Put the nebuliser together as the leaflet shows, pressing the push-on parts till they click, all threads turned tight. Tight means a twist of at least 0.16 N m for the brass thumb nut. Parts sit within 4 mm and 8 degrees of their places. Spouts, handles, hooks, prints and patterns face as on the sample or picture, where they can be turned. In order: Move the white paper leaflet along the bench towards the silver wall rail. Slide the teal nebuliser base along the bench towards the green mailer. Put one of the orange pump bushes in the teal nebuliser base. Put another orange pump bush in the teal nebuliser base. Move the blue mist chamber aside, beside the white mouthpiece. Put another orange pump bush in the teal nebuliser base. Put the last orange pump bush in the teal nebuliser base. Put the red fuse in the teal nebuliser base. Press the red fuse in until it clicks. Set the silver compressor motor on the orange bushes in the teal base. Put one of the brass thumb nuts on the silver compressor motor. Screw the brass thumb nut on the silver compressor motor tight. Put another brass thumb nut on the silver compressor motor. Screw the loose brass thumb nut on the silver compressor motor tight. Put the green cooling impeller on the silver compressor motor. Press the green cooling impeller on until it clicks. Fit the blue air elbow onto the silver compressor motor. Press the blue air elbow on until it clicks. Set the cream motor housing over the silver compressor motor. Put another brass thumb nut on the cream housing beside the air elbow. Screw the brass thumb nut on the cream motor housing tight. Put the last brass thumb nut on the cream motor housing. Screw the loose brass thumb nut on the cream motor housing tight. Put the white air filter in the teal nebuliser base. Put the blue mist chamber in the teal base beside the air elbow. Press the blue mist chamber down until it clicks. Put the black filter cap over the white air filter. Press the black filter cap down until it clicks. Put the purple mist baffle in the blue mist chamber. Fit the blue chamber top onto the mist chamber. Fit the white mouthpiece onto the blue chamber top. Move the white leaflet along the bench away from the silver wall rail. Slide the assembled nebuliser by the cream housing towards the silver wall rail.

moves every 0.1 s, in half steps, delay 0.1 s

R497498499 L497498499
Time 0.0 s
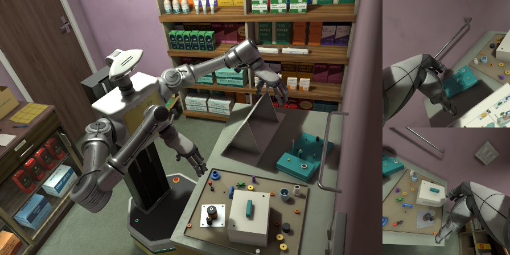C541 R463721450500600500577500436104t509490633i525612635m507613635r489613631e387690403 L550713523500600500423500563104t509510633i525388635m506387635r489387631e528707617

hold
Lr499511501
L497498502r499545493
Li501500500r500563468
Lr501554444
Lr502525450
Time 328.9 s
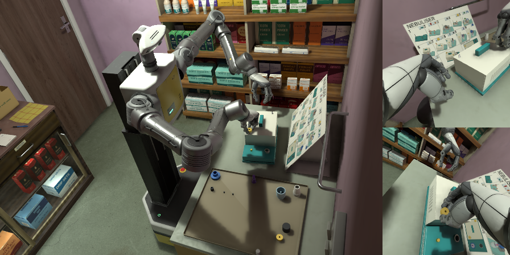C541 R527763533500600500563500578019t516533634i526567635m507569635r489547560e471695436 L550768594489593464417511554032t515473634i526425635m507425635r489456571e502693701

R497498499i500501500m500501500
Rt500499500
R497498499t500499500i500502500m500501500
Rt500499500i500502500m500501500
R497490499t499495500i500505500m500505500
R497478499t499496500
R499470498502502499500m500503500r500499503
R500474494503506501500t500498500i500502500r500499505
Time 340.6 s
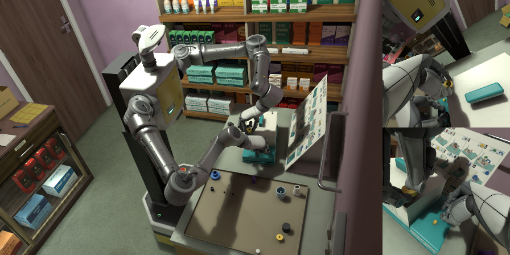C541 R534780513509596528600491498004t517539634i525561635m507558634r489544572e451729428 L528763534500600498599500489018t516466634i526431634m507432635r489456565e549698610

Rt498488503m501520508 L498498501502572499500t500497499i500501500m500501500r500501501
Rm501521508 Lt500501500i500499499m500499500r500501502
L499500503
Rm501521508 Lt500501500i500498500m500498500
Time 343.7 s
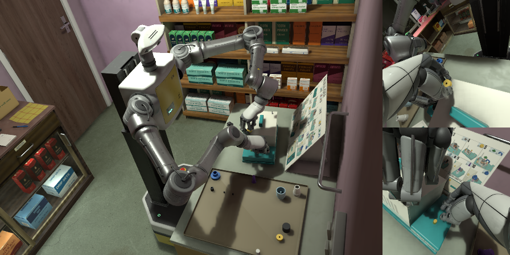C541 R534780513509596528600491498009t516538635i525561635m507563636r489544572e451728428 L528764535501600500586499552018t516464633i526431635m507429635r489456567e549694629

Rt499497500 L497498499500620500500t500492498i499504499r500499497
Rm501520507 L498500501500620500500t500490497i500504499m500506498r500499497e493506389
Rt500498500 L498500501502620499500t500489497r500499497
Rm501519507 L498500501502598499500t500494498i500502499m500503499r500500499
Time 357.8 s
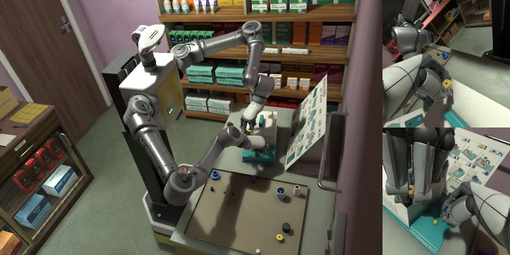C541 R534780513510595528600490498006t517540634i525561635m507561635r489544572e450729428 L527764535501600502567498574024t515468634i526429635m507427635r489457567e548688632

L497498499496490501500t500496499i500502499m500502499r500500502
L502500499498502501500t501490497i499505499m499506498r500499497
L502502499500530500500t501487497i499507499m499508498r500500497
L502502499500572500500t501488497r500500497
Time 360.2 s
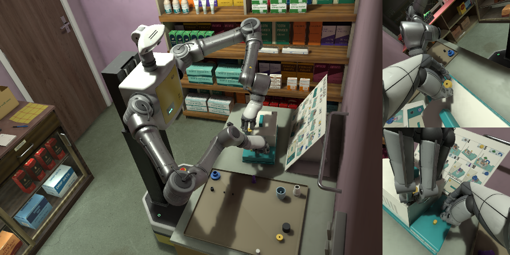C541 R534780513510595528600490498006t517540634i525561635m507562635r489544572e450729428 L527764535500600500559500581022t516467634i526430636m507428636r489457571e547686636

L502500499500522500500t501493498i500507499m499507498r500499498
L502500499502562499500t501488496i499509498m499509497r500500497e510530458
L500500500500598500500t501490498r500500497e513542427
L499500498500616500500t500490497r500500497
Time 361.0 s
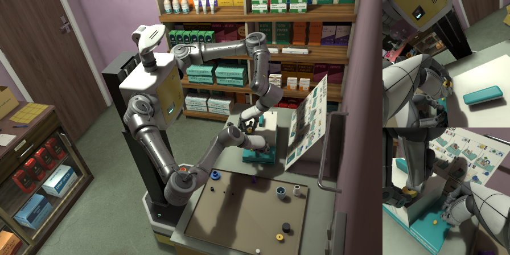C541 R535780513510595528600490499005t517540634i525561635m507561635r489544572e451729428 L528764534500600499599499483016t516465634i525434635m506431635r489456565e549695613

Rm501515507 L496500500502600499500t500493498i500502499m500503499r500500499
L496498500504556499500t500498500i499500500m500501500r500501501
Lt500499500i500499500m500499500r500501502
Lt500499500i500498500m500498500
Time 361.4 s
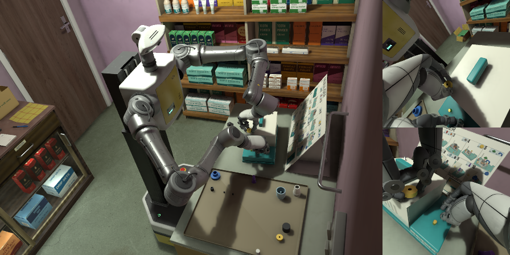C541 R534780513510595528600490499006t517540634i525561635m507561635r489544572e451729428 L528763534500600500575500433018t516468634i525434635m506432635r489456564e548697598

Lt500499499m500498500
L499502503500498500500t500499499i500498500m500498500
Lt500501499i500497500m500498500
Rm500514507 Lm500499500
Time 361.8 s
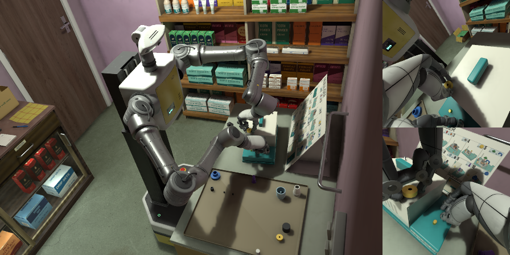C541 R534780513510595528600490499006t517540634i525561635m507561635r489544572e451729428 L527764534500600500575500434022t515469634i525432635m506429635r489457565e547697598

L500500500500484500500e502498506
L502500499500440500500t500499500
Re500512504 L503502501500402500500e512496572
L504502505500384500500
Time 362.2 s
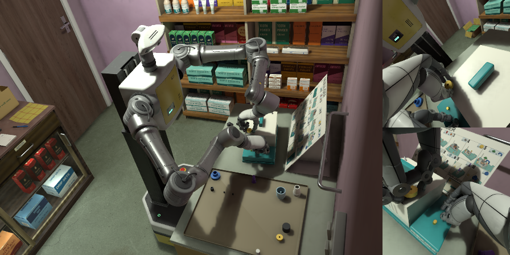C541 R534780513510595528600490499006t517540634i525561635m507562635r489544572e451729428 L527764534500600500585500447025t515470634i525430635m506429635r489457565e548696601

L504500505500380500500e507486604
L501498504499380503500r500500501
L501498502498380501500t500501500i500499500r500500503e494468609
L503500501498382501500m500499500r500500504
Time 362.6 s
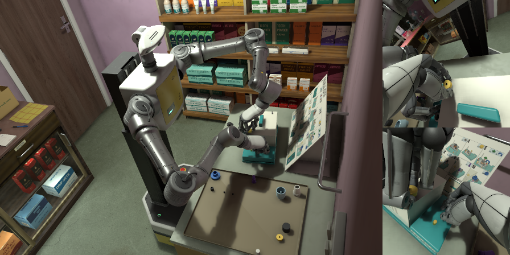C541 R534780513510595528600490498006t517540634i525561635m507561635r489544572e451729428 L527764534501600501593499536024t515469634i525430635m506429635r489457566e549694621

L501500502498398501500t500499500i500500501m501502500r500500505
L496498501496442501500t501496500i500502500m501500500
Li500503500
L500500500498500501500t501496500i500504500
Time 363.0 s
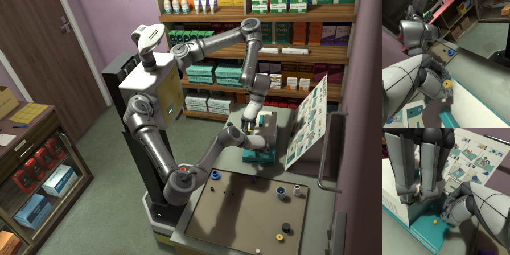C541 R534780513510595528600490498006t517540634i525561635m507562635r489544572e451728428 L527764535500600501559499581022t516468634i525430635m507428635r489457571e547686635

L502502499500516500500i500501500m500503499
L502502499500554500500t500494498i500503499m499505498r500500497e508524465
L502500499500592500500t500494498
L499500498500612500500t500495498i499503499m500505499r500500497e513544408
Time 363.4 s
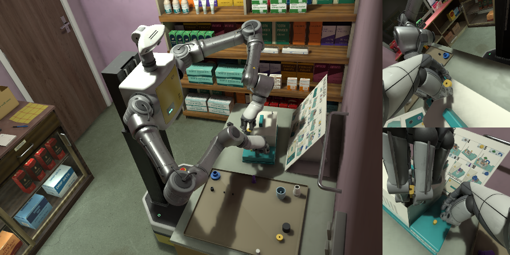C541 R534780513510596528600490498006t517540634i525561635m507561635r489544572e451729428 L527764535501600500577499564018t516464633i526432635m507429635r489457570e548688633

L499500498500618500500t500494498i499503499m500505499r500500497
Rm500515507 L497498499500620500500t500493498i499504499m500505499r500500497e501524389
L497498499503620501500t500491497r500500497
L497498497502620499500t500490497m500505498r500499497e489504389
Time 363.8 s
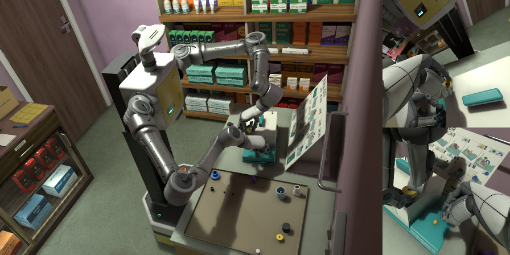C541 R534780513510595528600490499006t517540634i525561635m507561635r489544572e451728428 L528764535500600499599500488017t516465633i525433634m506431635r489457566e549695615

L497500497502608499500t500492498i500502500m500503499r500500498
L496498500502566499500t500497500i501500500m500501500r500500501
L496498501502514499500t500499500i500499500m500499500
Rm500515507 L498500501501452497500t500500499i500498500m500498500e505494526
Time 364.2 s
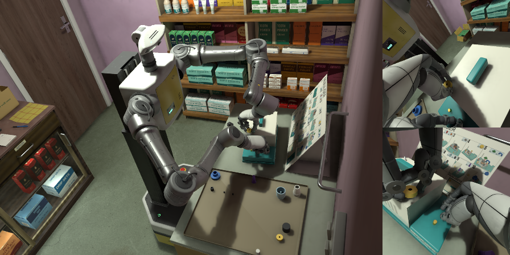C541 R534780513510595528600490499006t517540634i525561635m507561635r489544572e451728428 L528764534499600499576500435018t516467634i525434635m507431635r489456564e548697598

L499500503502408499500t500499499
L501500504500384500500t500500499i500498500m500498500e513494591
L502500506500380500500t500499500
L501500504500380500500e502480608
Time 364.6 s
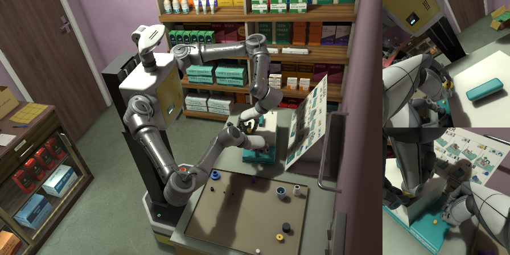C541 R534780513510595528600490499006t517540634i525561635m507562635r489544572e451729428 L527764534501600500600499491022t515469633i525431635m507429635r489456565e549695609

L501500504499380503500t500498500
L503498501498382501500t500499500r500500501e489460598
L501500502498390501500t500500501i500499501m500500501r500500506
Rm501515507 L498498501496432501500t500498501i500498501m500504501
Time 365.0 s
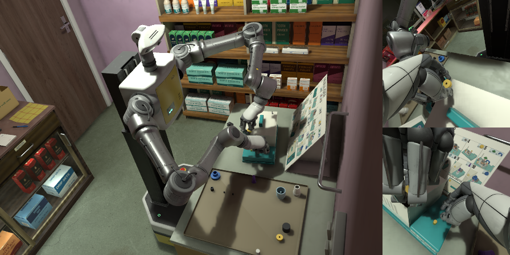C541 R534780513510595528600490498006t517540634i525561635m507562635r489544572e450728428 L528764535501600501575498567022t516467634i526430635m507428635r489456566e549690629

hold
Rm501514507 Lt500498499i500501499m500501499
L502500499500508500500t500495498i500504499m500502498r500500499
L502500499500544500500t500493498i499505499m500503498r500500497
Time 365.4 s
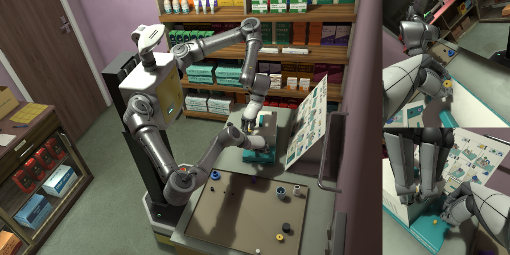C541 R534780513510595528600490498006t517540634i525561635m507562635r489544572e451728428 L527764535500600500560500580021t516466634i526429635m507430636r489456571e547686636

L502500499500586500500t500493498m500504498e512536440
L499498498500612500500t500494498i499504499m500505498r500500497
L497498497500618500500t500493498i500505499m500506498r500500497
Rm500515507 L497498497500618500500t500492498r500500497e503528388
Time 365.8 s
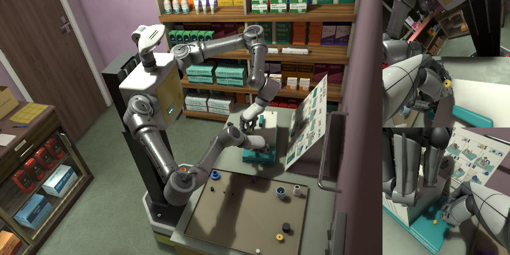C541 R534780513510595528600490498006t517540634i525561635m507561635r489544572e451728428 L528764535501600499595500533018t516465633i525432635m507430635r489456568e549692626

L497498499502620499500t500490497r500500497
L497498499502620499500t500488497r500499497e491506388
L497498499502614499500t500490497
L496498500502576499500t500496499i500501500m500501500r500500501
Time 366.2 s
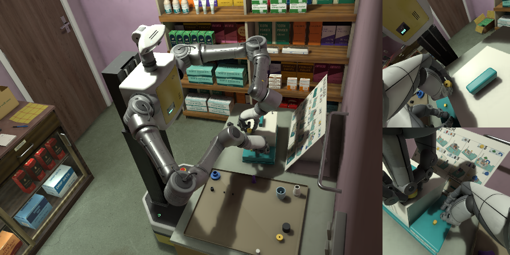C541 R534780513510595528600490499006t517540634i525561635m507561635r489544572e451728428 L528764534500600499588500452017t516466634i526433635m507431635r489456564e549696605

Lt500500499i500499500m500499500
Lt500500499
L499500503t500499500i500498500m500498500
Lt500499500i500498500m500498500
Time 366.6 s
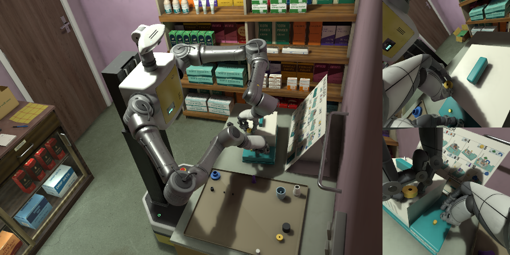C541 R534780513510595528600490499006t517540634i525561635m507561635r489544572e451728428 L527764534500600499574500433020t515469634i526433635m507431635r489456565e547696598

Rm500515507 Lt500499500i500498500m500498500
L500500500500494500500m500499500
L501500502500458500500i500499500e505496526
L501500502500414500500
L501498504500388500500e512494589
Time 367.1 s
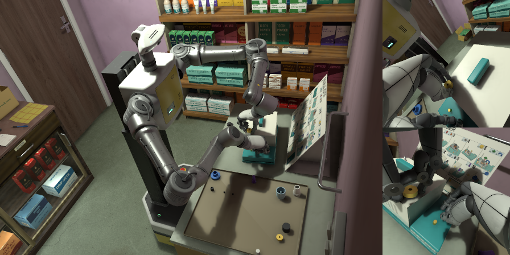C541 R534780513510595528600490499006t517540634i525561635m507562635r489544572e451728428 L527764534500600500581500442023t515469634i526430635m507429635r489456565e548696600

L502498506501380502500
L502498506501380502500e502480610
L501500504498380501500
L503500501498382501500t500501500i500499500r500500502e490460600
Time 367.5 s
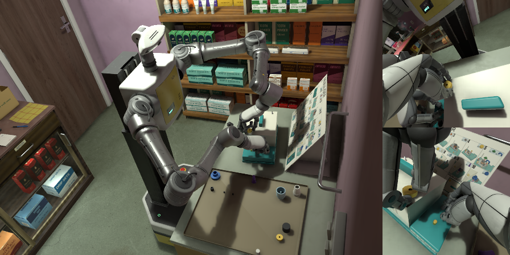C541 R534780513510595528600490498006t517540634i525561635m507562635r489544572e451729428 L527764535501600501598499518023t515469634i526430635m507429635r489456565e549694619

L503500501498388501500t500500501i500499501r500501506
L500498500496424501500t501497501i500502501m500504501
Lt500499500i500499500m500500501
Lt500496498i500501499m500502499
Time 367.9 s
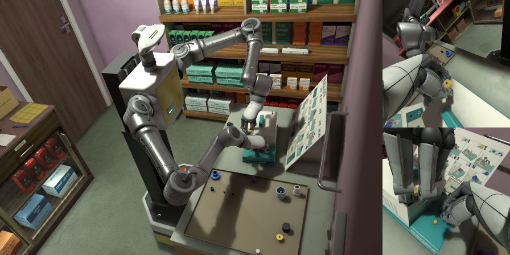C541 R534780513510595528600490498006t517540634i525561635m507562635r489544572e451728428 L528764535501600501565498576024t515469634i526429635m507428635r489457569e547685634

Rm501514507 L500500500500504500500t500493497i499502499m500503498r500499497
L503500501500536500500t501489497i499504499m500505497r500500497
L500500500500578500500t500495499i500502500m500503499r500500497
L499500498500608500500t500496499i500503499m500505498r500500497e513546420
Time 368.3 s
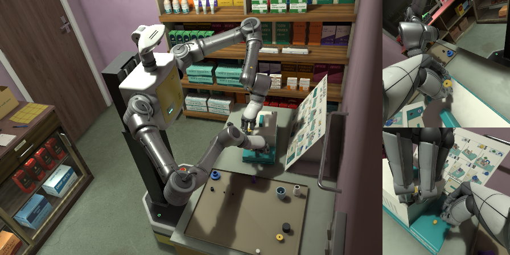C541 R534780513510596528600490498006t517540634i525561635m507561635r489544572e451728428 L527764535501600500566499575018t516464633i525430635m507429635r489456569e548686634

L497498499500618500500t500495498i500504499r500500497
L497498497501620502500t500493498m500506498r500500497e503526388
L497500499503620501500t500491497r500499497
L497500499502620499500t500490497m500504499r500499497e491506388
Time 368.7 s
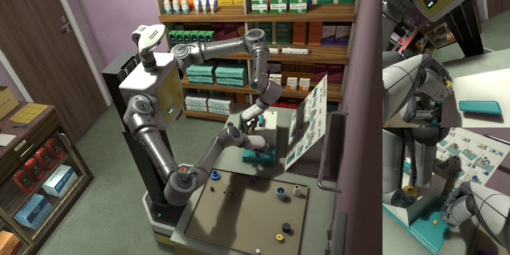C541 R535780513510595528600490498006t517540634i525561635m507561635r489544572e451728428 L528764535500600499600500507017t516465633i525433634m507430634r489457565e549694617

L496500500502618499500t500490498
Rm500516507 L496498500502584499500t500495499i500501500m500501500r500501500
Lt500499500i500499500m500499500r500501502
L497500503502476499500t500499499
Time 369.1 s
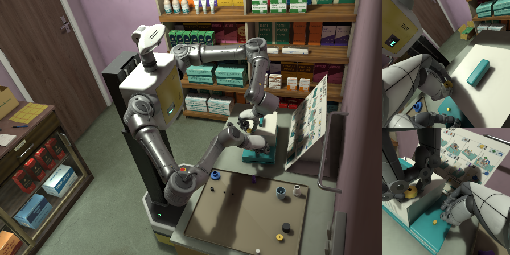C541 R534780513510595528600490499006t517540634i525561635m507561635r489544572e451728428 L528764534499600499580500440018t516466634i525434634m507432634r489456562e548696599

Re500512504 L499500503502422499500t500500499i500498500m500498500e509496552
Rm500515507 L501502504502390499500i500498500
L504500505500380500500m500499500e510486601
L502500506500378500500
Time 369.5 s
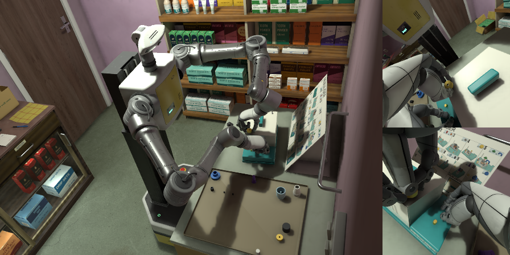C541 R534780513510595528600490499006t517540634i525561635m507562635r489544572e451728428 L527764534500600500593500462022t515469634i525432634m507430635r489457564e549695607

L501500504500380500500t500498500
L501500502498382501500e491464602
L503500501498384501500t499503501i500497501m500499501r500500503
Rm500514507 L501498502496414501500t500500501r500500507
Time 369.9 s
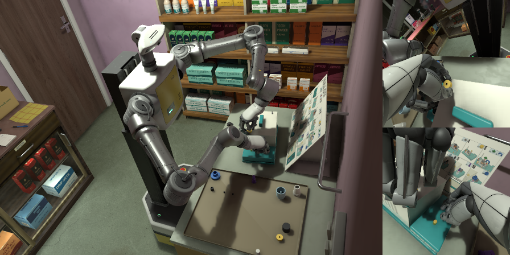C541 R534780513510595528600490498006t517540634i525561635m507562635r489544572e451728428 L527764535501600501585498552021t516467633i525431634m507429635r489457564e549690627

L498496501496458501500t500501500
L498498501498490501500t500494499i500502500m500503499r500500503
L500500500498502501500t501490498i500505499m500506498r500500497
L502502499500530500500t501488497i499506499m499507498
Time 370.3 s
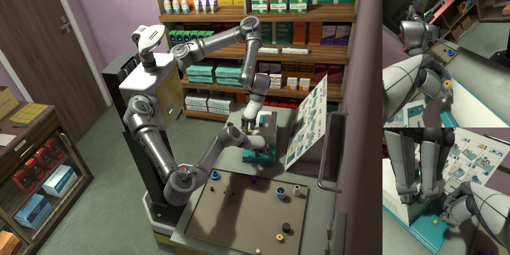C541 R534780513510595528600490498006t517540634i525561635m507562635r489544572e451729428 L527764535501600500559499581023t516467634i525428635m507428636r489457571e547684635

L502502499500570500500t500493498i499504499m499505498r500500497
L499500498500602500500t500493498i499505499m500507498r500500497e514548424
L499500498501616502500t500492498r500500497
Rm501514507 L497500497501620502500t500491498r500499497e505526387
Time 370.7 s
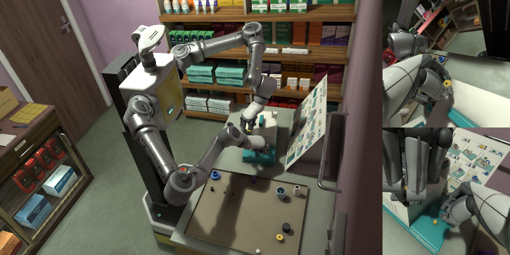C541 R534780513510595528600490498006t517540634i525561635m507561635r489544572e451728428 L528764535501600500587499550017t516464633i525431635m506430635r489457567e549690628

L497500499500620500500t500490497r500499497
L497500499502620499500t500489497r500499497
L496500500502620499500t500488496r500499497e487508396
L496500500502594499500t500494498i500501499m500502499r500500499
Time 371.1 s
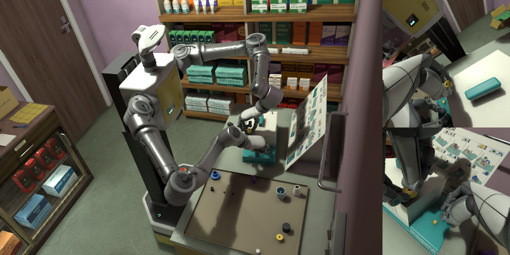C541 R534780513510595528600490498006t517540634i525561635m507561635r489544572e451728428 L528764534500600499595500470017t516465634i525433635m507431635r489456563e549695607

L496500501502548499500t500499500i500499500m500499500r500500502
Rm500515507 Lt500499500
Lt500499500i500498500m500498500
Lt500499499i500498500m500498500
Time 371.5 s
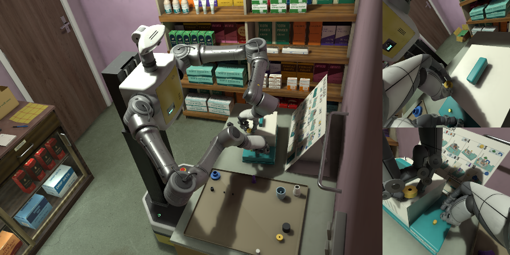C541 R534780513510595528600490499006t517540634i525561635m507561635r489544572e451728428 L527764534499600499575500434020t515468634i525432634m507431635r489455563e547695598

Lt500500499i500498500m500498500
hold
L500500500502476499500m500499500
L500500500502430499500e508496544
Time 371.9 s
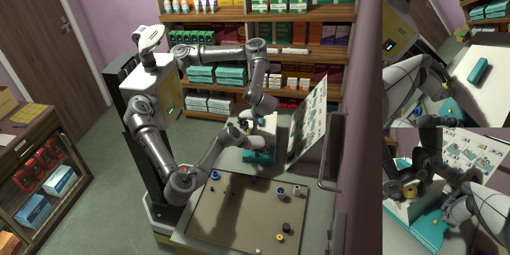C541 R534780513510595528600490499006t517540634i525561635m507562635r489544572e451728428 L527764534500600500575500434024t515470634i525430634m507429635r489455564e547695598

Rm500514507 L501500502500396500500
L502500506500382500500t500498500e510494603
L502500506498380501500t500499500
L501500504498380501500t500498500e499474611
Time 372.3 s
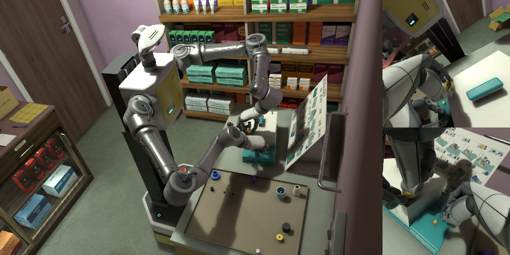C541 R534780513510595528600490499006t517540634i525561635m507562635r489544572e451728428 L527764534501600500598500479024t515470634i525430634m507428635r489455564e549694611

L501498502498382501500t500501500r500501501
Rm500514507 L503498501498384501500i500499500r500501503
L501500502498406501500t500499501i501500501m500503501r500501507e486454565
L498498501496452501500t500497501i501497501m500504501
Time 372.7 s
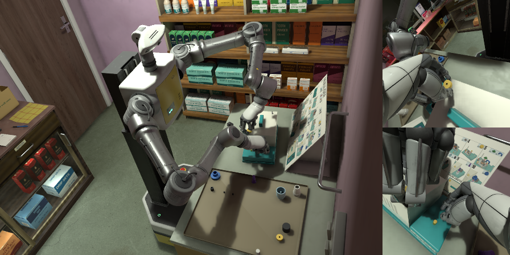C541 R534780513510595528600490498006t517540634i525561635m507561635r489544572e451728428 L527764535501600501581498558023t515469634i525430634m507428635r489456564e548687631

Lm499500500
Lt500498499i500501500m499502499
L503500501500522500500t500495498i499504499m499504498r500500498
L503500501500564500500t500491497i499506499m500506498r500500497
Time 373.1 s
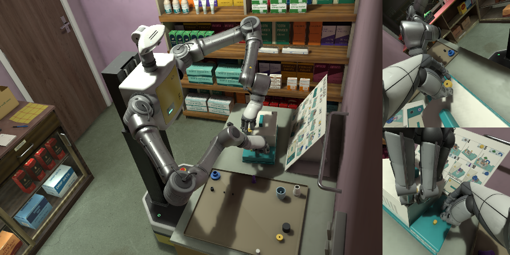C541 R534780513510595528600490499006t517540634i525561635m507562635r489544572e451728428 L527764535500600500559500580022t516467635i526427636m507429636r489457571e547684635

L500500500500598500500t500496498i499502499m500504498r500500497e514546429
L497500499500614500500t500497499i500503499m500505498r500500497
Rm501514507 L497500497500618500500t500495499m500505498r500500497e506532395
L497500499500620500500t500493498r500500497
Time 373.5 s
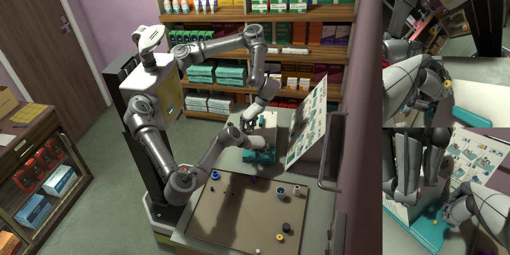C541 R534780513510595528600490499006t517540634i525561635m507561635r489544572e451728428 L528764535501600500594499535018t516465633i525431635m506430635r489457567e549691624

L497498499502620499500t500490497i500502499r500499497e494512385
L497500499502620499500t500490497r500499497
L496500500502600499500t500493498i500501500m500502499r500500499e487498413
L496500500502556499500t500498500i500499501m500499500r500501501
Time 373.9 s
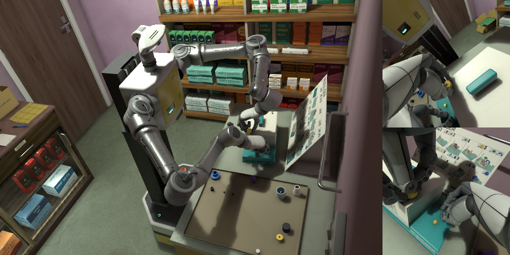C541 R534780513510595528600490499006t517540634i525561635m507561635r489544572e451728428 L528764534499600499588500453017t516466634i525433634m506431635r489456563e548695603

L496500501503500497500t500499500r500501502
Rm500514507 L499500503501440497500t500499499i500498500m500498500
L501500504501400497500t500499499m500498500
L504500505500382500500i500498500e511492598
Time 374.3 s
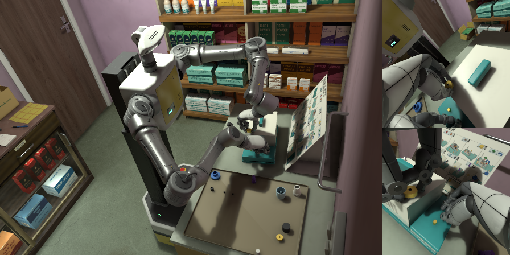C541 R534780513510595528600490499006t517540634i525561635m507562635r489544572e451729428 L527764534500600500585500447021t515469634i525432634m506431635r489457565e548695601

L504500505500378500500i500499500
L501500504500378500500i500501500e501480611
L501500502498380501500i500501500e494472605
L503502501498382501500t500501500i500499500m500499500r500500502
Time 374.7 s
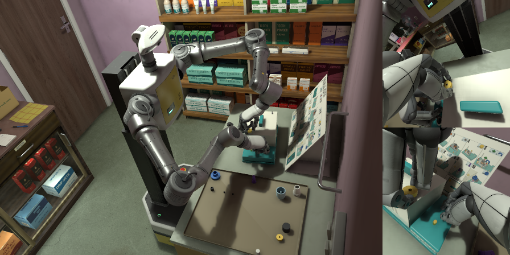C541 R534780513510595528600490498006t517540634i525561635m507561635r489544572e451728428 L527764535501600501597499525022t516468633i525431634m506429635r489457565e549692620

L501500502498398501500t500501501i500498501m500499501r500500507e485446574
L498498501496440501500t500498501i500497501r500500506
Li500498501
Lt500499500i500501500m500501500
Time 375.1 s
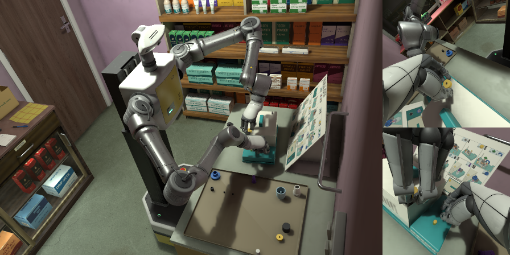C541 R534780513510595528600490498006t517540634i525561635m507562635r489544572e451728428 L527764535501600501561499579024t515468634i526429635m506427635r489457570e547683634

L503500501500514500500t500495499i500504500m500504499r500500499
L502500499500554500500t501491497i499506499m500506498r500500497
L499500498500592500500t501488497i499507499m500507498e514548435
L499500498499612503500t500491497i499507498r500500497
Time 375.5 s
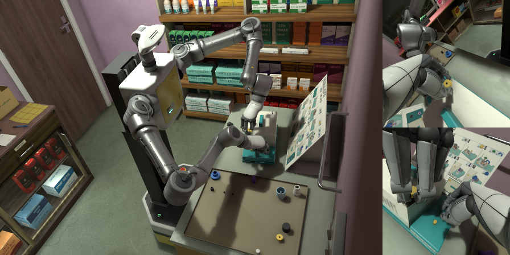C541 R534780513510595528600490498006t517540634i525561635m507561635r489544572e451728428 L527764535501600500565499576020t516465634i526429636m506429635r489457571e548686633

L497498499501618502500t500490497m500507498r500500497e508536395
L497500499500620500500t501489497r500500497
L497498497501620497500t501488497r500499497e495512382
L496500500502620499500t501488496m500505498r500499497
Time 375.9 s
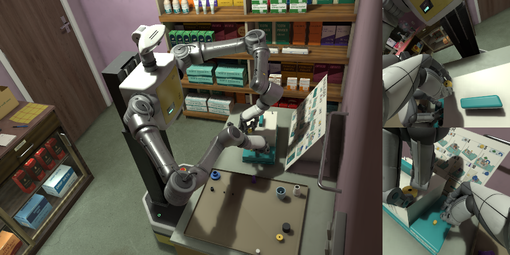C541 R535780513510595528600490499006t517540634i525561635m507561635r489544572e451728428 L528764535500600499600500498017t516465634i525432635m506431635r489457566e549694614

L496500500502610499500t501491498i500502500m500503499r500500498e486500409
L496498500502566499500t500497499i500501500m500501500r500501501
L496498501t500499500i500499500m500499500r500501502
Lt500499500i500498500m500498500
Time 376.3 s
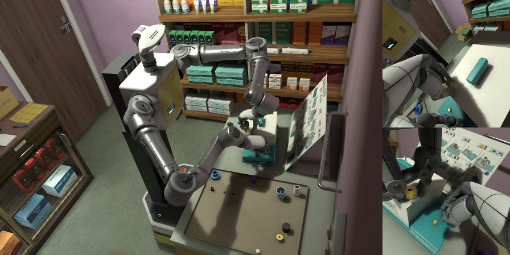C541 R534780513510595528600490499006t517540634i525561635m507561635r489544572e451728428 L528764534499600499575500434019t516467634i526433635m506432635r489456564e547695598

Lt500499499m500497500
Li500498500
Lt500499499i500498500m500498500
L500500500501488497500
